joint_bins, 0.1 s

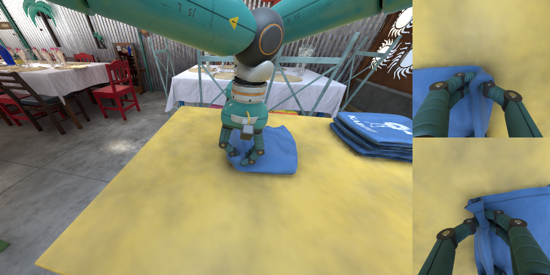R joints 88 24 -89 44 -82 72 -42, 595 -100 828, 1 1 -100, -21 -98 -1, 1, tips 0 -6 145, 12 11 147, -12 13 145. L joints 91 14 -88 70 -92 73 152, 446 -75 825, 0 0 -100, 21 98 0, 0, tips 0 -1 142, 12 -17 146, -12 -19 145. Torso joints 484. Base. Head 0 35. Camera 196 0 1058, 82 0 -57, 0 -100 0

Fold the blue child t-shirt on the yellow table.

127 126 128 125 128 127 127 1 128 128 128 128 128 128 128 128 128 128 128 128 128 128 128 128 0 128 128 128 128 128 128 128 128 128 128 128 128 128 128 128
